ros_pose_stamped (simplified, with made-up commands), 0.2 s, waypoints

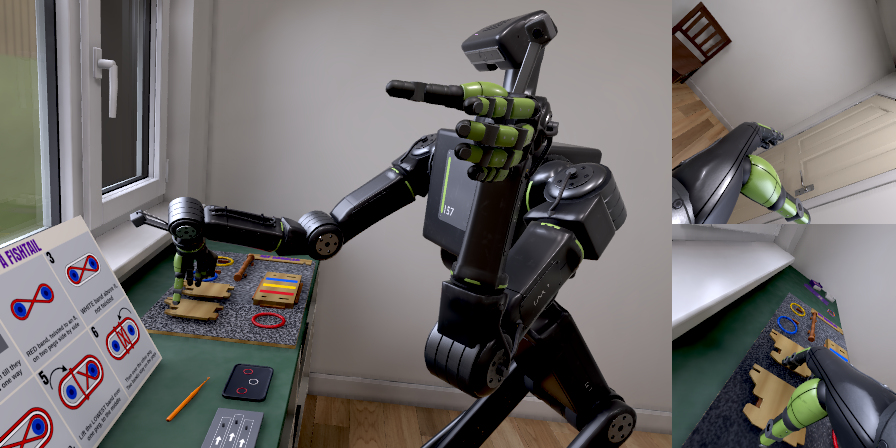R 575 -305 63, 8 -4 -100, -42 -91 1, 96, tips 15 -9 124, 24 101 126, 6 103 125, -10 40 66, -22 39 59. L 456 422 517, 100 6 6, 5 -99 13, 96, tips 15 12 123, 21 -106 124, 4 -106 125, -13 -107 122, -28 -104 102. Base. Camera 690 810 515, -37 -90 -24, -93 35 10
right_pose: {position: {x: 0.5752, y: -0.3049, z: 0.0633}, orientation: {x: 0.975, y: -0.216, z: 0.042, w: 0.013}}
right_gripper: {position: 0.0960}
right_thumb: {thumb_x: 0.0151, thumb_y: -0.0091, thumb_z: 0.1240}
right_index: {index_x: 0.0239, index_y: 0.1014, index_z: 0.1257}
right_middle: {middle_x: 0.0061, middle_y: 0.1034, middle_z: 0.1253}
right_ring: {ring_x: -0.0097, ring_y: 0.0402, ring_z: 0.0661}
right_little: {little_x: -0.0216, little_y: 0.0394, little_z: 0.0595}
left_pose: {position: {x: 0.4559, y: 0.4220, z: 0.5174}, orientation: {x: 0.681, y: 0.064, z: 0.729, w: 0.025}}
left_gripper: {position: 0.0960}
left_thumb: {thumb_x: 0.0150, thumb_y: 0.0120, thumb_z: 0.1231}
left_index: {index_x: 0.0211, index_y: -0.1056, index_z: 0.1242}
left_middle: {middle_x: 0.0040, middle_y: -0.1062, middle_z: 0.1253}
left_ring: {ring_x: -0.0126, ring_y: -0.1069, ring_z: 0.1215}
left_little: {little_x: -0.0282, little_y: -0.1044, little_z: 0.1022}
base: {forward: 0.0000, left: 0.0000, turn_left: 0.000}

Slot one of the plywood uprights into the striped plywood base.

right_pose: {position: {x: 0.5772, y: -0.3046, z: 0.0542}, orientation: {x: 0.975, y: -0.216, z: 0.042, w: 0.013}}
right_thumb: {thumb_x: 0.0151, thumb_y: -0.0092, thumb_z: 0.1243}
right_index: {index_x: 0.0242, index_y: 0.1035, index_z: 0.1250}
right_middle: {middle_x: 0.0061, middle_y: 0.1032, middle_z: 0.1258}
right_ring: {ring_x: -0.0098, ring_y: 0.0405, ring_z: 0.0662}
right_little: {little_x: -0.0213, little_y: 0.0386, little_z: 0.0599}
left_pose: {position: {x: 0.4560, y: 0.4220, z: 0.5173}, orientation: {x: 0.681, y: 0.064, z: 0.729, w: 0.024}}
base: {forward: -0.0001, left: -0.0002, turn_left: 0.000}
